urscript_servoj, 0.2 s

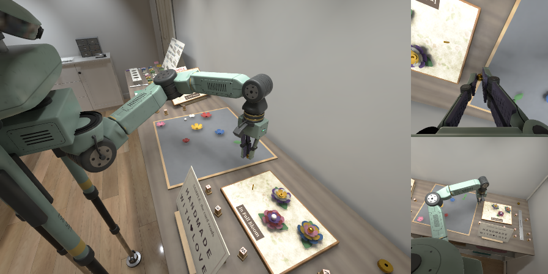R joints -34 106 82 94 73 97 98, 726 -135 951, -1 0 -100, -34 94 0, 11. Torso joints 618. Base. Camera 397 -567 1406, 29 76 -58, 92 -38 -4
servoj([-0.5930, 1.8573, 1.4256, 1.6355, 1.2672, 1.6945, 1.7162])
rq_move(231)
set_torso([0.618])
set_base([0.000, 0.000, 0.0000])

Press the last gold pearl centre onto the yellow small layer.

servoj([-0.4457, 1.8628, 1.4560, 1.5408, 1.2773, 1.6871, 1.6695])
rq_move(255)
set_base([0.000, 0.000, 0.0001])
